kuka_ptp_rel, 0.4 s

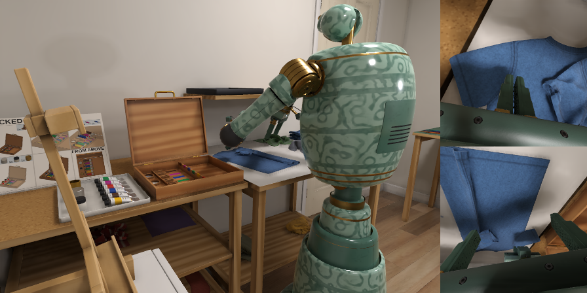R joints 107 -2 -107 115 -136 83 -110, 348 94 165, 33 19 -93, -50 87 0, 110. L joints 45 31 -54 100 42 -95 90, 579 191 68, 63 11 -77, 16 -99 0, 4. Torso joints 333. Base. Camera -601 927 397, 84 -49 -23, -50 -86 0

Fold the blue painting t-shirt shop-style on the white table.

R: PTP_REL {A1 0.06, A2 0.11, A3 0.04, A4 0.12, A5 0.01, A6 0.01, A7 0.00}
L: PTP_REL {A1 3.78, A2 -6.44, A3 -2.75, A4 -6.17, A5 -0.42, A6 0.53, A7 -1.54}
L: GRIP(7.0)
SET_base({forward -9.6, left 13.4, turn_left 3.10})
